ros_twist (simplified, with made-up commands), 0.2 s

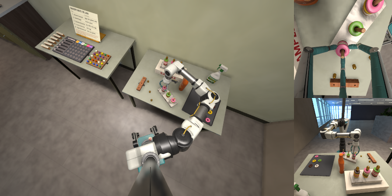R 540 -343 103, 0 0 -100, -34 94 0, 39, tips 0 -27 199, 22 12 199, -22 12 199. Base. Camera 130 -26 1038, 35 -10 -93, -29 -96 0

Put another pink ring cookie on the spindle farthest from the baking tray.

twist: {linear: {x: 0.001, y: -0.001, z: -0.010}, angular: {x: 0.00, y: 0.00, z: 0.00}}
gripper: {position: 0.025}
thumb: {thumb_x: 0.000, thumb_y: 0.000, thumb_z: 0.000}
index: {index_x: 0.000, index_y: 0.000, index_z: 0.000}
middle: {middle_x: 0.000, middle_y: 0.000, middle_z: 0.000}
cmd_vel: {linear: {x: 0.000, y: 0.000}, angular: {z: 0.00}}
